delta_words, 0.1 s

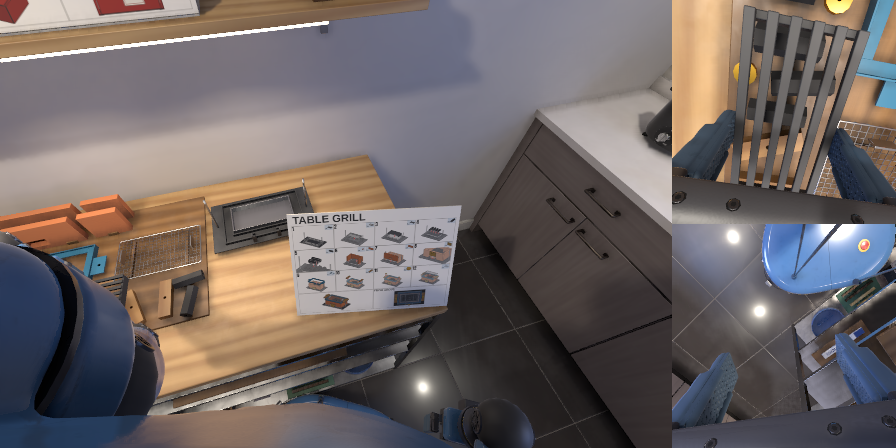R 243 748 16, 0 100 0, -97 0 23, 94. L -632 700 285, 0 100 0, -27 0 96, 88. Base. Camera 1679, 0 81 59, 100 0 0

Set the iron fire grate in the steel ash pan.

R right 1 tipaway 0 L right 12 up 16 away 10 tipaway 0 close 10 B500500500
